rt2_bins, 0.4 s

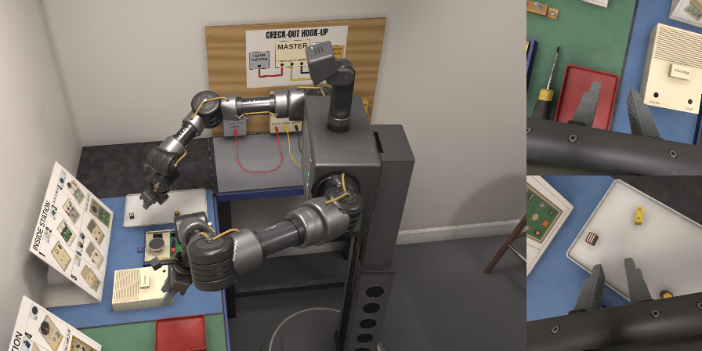R 675 -184 87, 41 -32 -86, -61 -79 1, 28. L 546 283 154, 47 6 -88, 13 -99 0, 36. Base. Camera 276 1252 1382, -1 -78 -63, -100 1 0

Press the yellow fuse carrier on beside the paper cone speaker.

0 142 81 119 128 126 78 190 128 128 128 128 128 128 172 128 128 128
